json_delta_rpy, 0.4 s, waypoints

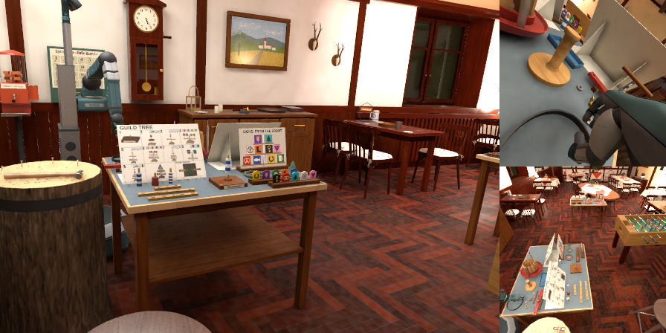R 181 -518 802, 0 0 -100, 20 -98 0, 13, tips 17 27 106, 17 66 107, 6 43 74. Base. Camera -224 -2685 1311, 48 84 -25, 87 -48 5

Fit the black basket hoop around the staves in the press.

{"arm": {"position": {"x": 8.0, "y": -22.7, "z": 0.0}, "rotation": {"roll": -0.2, "pitch": 0.4, "yaw": -0.2}, "thumb": {"thumb_x": 0.0, "thumb_y": -0.2, "thumb_z": 0.1}, "index": {"index_x": -0.5, "index_y": 0.4, "index_z": 0.0}, "middle": {"middle_x": 0.1, "middle_y": 0.0, "middle_z": 0.2}}, "base": {"forward": -0.4, "left": 0.0, "turn_left": 0.1}}
